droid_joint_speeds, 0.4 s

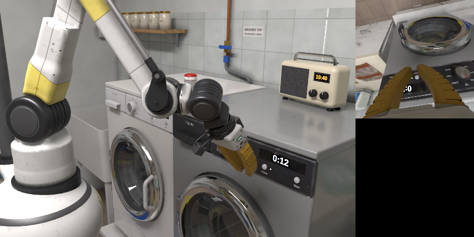R joints 50 22 146 28 68 -56, 459 -329 1073, 58 0 -82, -1 100 0, 14. Torso joints 226. Camera -195 -900 1459, 57 77 -28, 80 -60 0

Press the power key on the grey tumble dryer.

[0.28, -0.43, -0.27, 0.08, 0.15, -0.26, 0.27, 0.000]
